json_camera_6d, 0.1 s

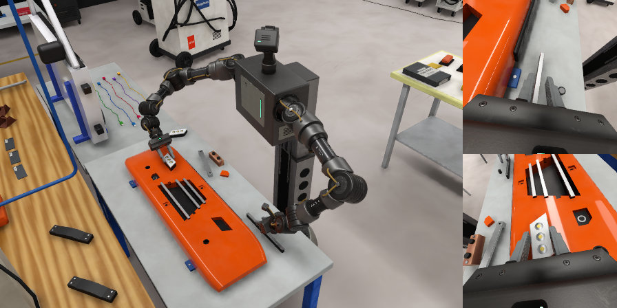R -317 23 1958, 48 86 -16, -83 38 -41, 39. L 129 293 1686, -41 10 91, 83 -38 41, 24. Base. Camera 1344, -4 -77 -63
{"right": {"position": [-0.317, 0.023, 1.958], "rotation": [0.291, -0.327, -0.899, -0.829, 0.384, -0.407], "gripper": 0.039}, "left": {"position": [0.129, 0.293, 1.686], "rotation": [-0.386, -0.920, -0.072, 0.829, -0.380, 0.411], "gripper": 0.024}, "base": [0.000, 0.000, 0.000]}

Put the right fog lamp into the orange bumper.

{"right": {"position": [-0.317, 0.029, 1.963], "rotation": [0.290, -0.327, -0.899, -0.829, 0.384, -0.407], "gripper": 0.000}, "left": {"position": [0.130, 0.304, 1.696], "rotation": [-0.390, -0.917, -0.082, 0.824, -0.388, 0.413], "gripper": 0.024}, "base": [0.000, 0.000, 0.000]}
